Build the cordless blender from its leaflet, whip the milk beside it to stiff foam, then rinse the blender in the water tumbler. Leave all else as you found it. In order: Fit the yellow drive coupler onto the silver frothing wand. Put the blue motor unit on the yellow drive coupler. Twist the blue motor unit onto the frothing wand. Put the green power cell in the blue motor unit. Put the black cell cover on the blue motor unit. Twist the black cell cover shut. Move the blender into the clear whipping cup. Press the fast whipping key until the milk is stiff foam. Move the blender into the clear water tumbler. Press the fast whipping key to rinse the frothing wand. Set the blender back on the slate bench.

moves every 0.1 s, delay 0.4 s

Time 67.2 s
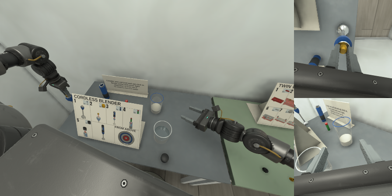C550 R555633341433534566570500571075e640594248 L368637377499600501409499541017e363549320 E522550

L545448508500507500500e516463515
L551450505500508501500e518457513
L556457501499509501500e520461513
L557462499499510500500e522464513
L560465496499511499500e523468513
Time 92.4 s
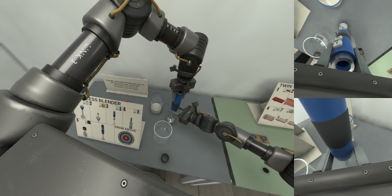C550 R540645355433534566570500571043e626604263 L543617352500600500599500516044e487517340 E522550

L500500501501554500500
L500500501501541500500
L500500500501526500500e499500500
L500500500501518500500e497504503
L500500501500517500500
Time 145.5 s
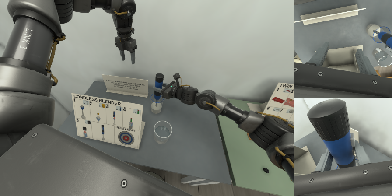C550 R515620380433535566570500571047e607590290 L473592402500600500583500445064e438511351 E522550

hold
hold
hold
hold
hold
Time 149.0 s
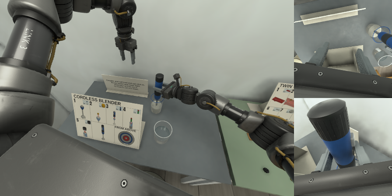C550 R515620380433535566570500571047e607590290 L473592402500600500583500445064e438511351 E522550

hold
hold
hold
hold
hold
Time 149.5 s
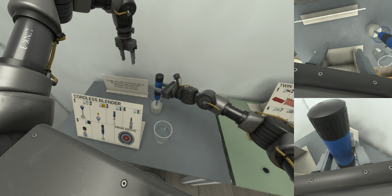C550 R515620380433535566570500571047e607590290 L473592402500600500583500445064e438511351 E522550

hold
hold
hold
hold
hold
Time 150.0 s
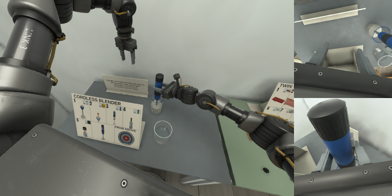C550 R515620380433535566570500571047e607590290 L473592402500600500583500445064e438511351 E522550

hold
hold
hold
hold
hold
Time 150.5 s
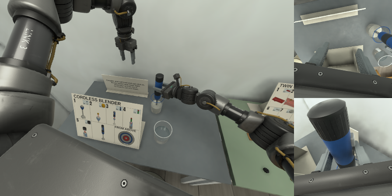C550 R515620380433535566570500571047e607590290 L473592402500600500583500445064e438511351 E522550

hold
hold
hold
hold
hold
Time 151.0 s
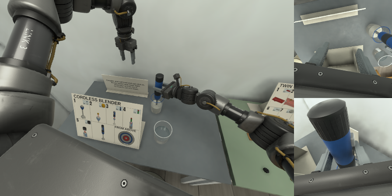C550 R515620380433535566570500571047e607590290 L473592402500600500583500445064e438511351 E522550

hold
hold
hold
hold
hold
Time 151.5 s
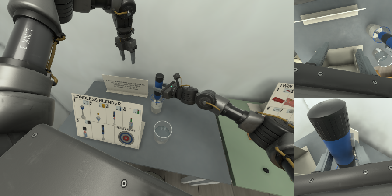C550 R515620380433535566570500571047e607590290 L473592402500600500583500445064e438511351 E522550

hold
hold
hold
hold
hold
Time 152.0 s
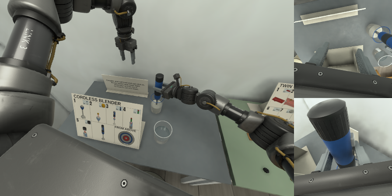C550 R515620380433535566570500571047e607590290 L473592402500600500583500445064e438511351 E522550

hold
hold
hold
hold
hold
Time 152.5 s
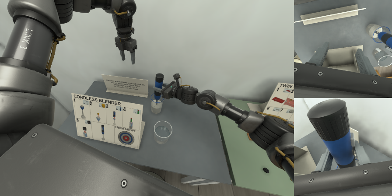C550 R515620380433535566570500571047e607590290 L473592402500600500583500445064e438511351 E522550

hold
hold
hold
hold
hold
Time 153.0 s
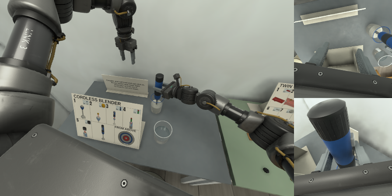C550 R515620380433535566570500571047e607590290 L473592402500600500583500445064e438511351 E522550

hold
hold
hold
hold
hold
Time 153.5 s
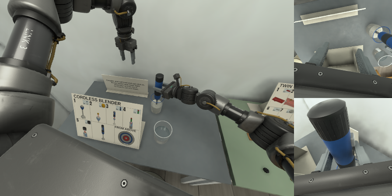C550 R515620380433535566570500571047e607590290 L473592402500600500583500445064e438511351 E522550

hold
hold
hold
hold
hold
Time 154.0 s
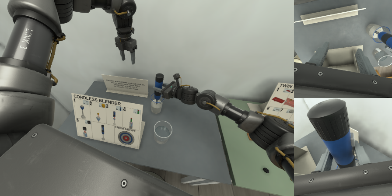C550 R515620380433535566570500571047e607590290 L473592402500600500583500445064e438511351 E522550

hold
hold
hold
hold
hold
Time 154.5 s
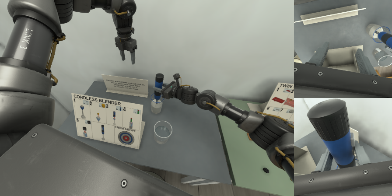C550 R515620380433535566570500571047e607590290 L473592402500600500583500445064e438511351 E522550

hold
hold
hold
hold
hold
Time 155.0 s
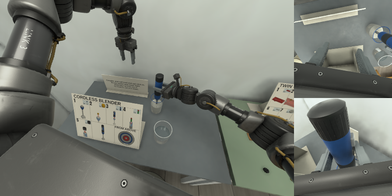C550 R515620380433535566570500571047e607590290 L473592402500600500583500445064e438511351 E522550

hold
hold
hold
hold
hold
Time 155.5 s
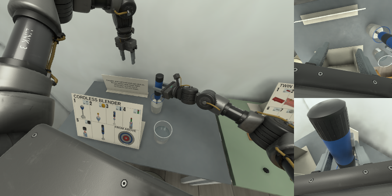C550 R515620380433535566570500571047e607590290 L473592402500600500583500445064e438511351 E522550

hold
hold
hold
hold
hold
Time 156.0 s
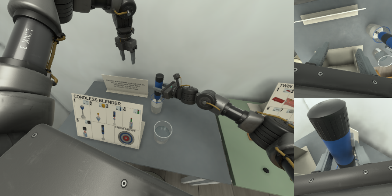C550 R515620380433535566570500571047e607590290 L473592402500600500583500445064e438511351 E522550

hold
hold
hold
hold
hold
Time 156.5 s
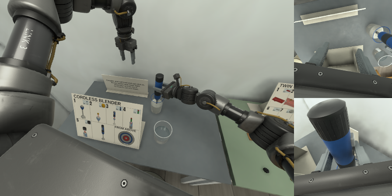C550 R515620380433535566570500571047e607590290 L473592402500600500583500445064e438511351 E522550

hold
hold
hold
hold
hold
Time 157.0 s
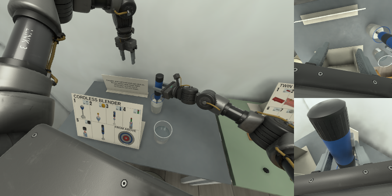C550 R515620380433535566570500571047e607590290 L473592402500600500583500445064e438511351 E522550

hold
hold
hold
hold
hold
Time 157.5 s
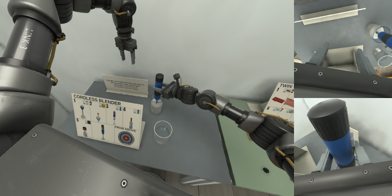C550 R515620380433535566570500571047e607590290 L473592402500600500583500445064e438511351 E522550

hold
hold
hold
hold
hold
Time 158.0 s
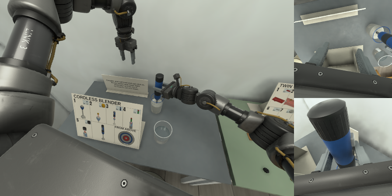C550 R515620380433535566570500571047e607590290 L473592402500600500583500445064e438511351 E522550

hold
hold
hold
hold
hold
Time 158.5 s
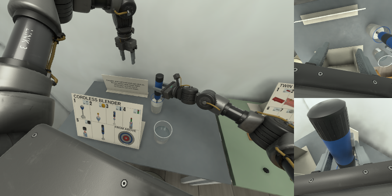C550 R515620380433535566570500571047e607590290 L473592402500600500583500445064e438511351 E522550

hold
hold
hold
hold
hold
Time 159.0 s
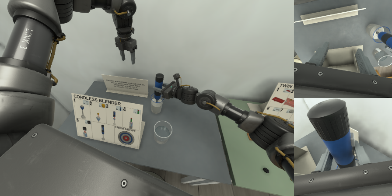C550 R515620380433535566570500571047e607590290 L473592402500600500583500445064e438511351 E522550

hold
hold
hold
hold
hold
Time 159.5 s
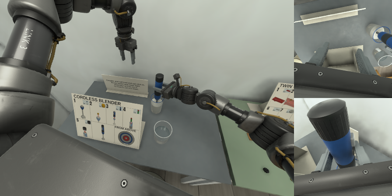C550 R515620380433535566570500571047e607590290 L473592402500600500583500445064e438511351 E522550

hold
hold
hold
hold
hold
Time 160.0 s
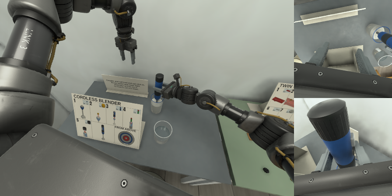C550 R515620380433535566570500571047e607590290 L473592402500600500583500445064e438511351 E522550

hold
hold
hold
hold
hold
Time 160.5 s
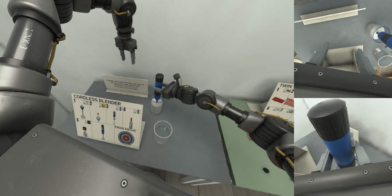C550 R515620380433535566570500571047e607590290 L473592402500600500583500445064e438511351 E522550

hold
hold
hold
hold
hold
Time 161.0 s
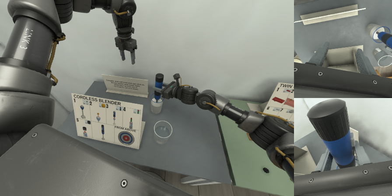C550 R515620380433535566570500571047e607590290 L473592402500600500583500445064e438511351 E522550

hold
hold
hold
hold
hold
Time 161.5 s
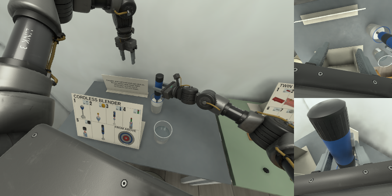C550 R515620380433535566570500571047e607590290 L473592402500600500583500445064e438511351 E522550

hold
hold
hold
R500500500500500500519
hold
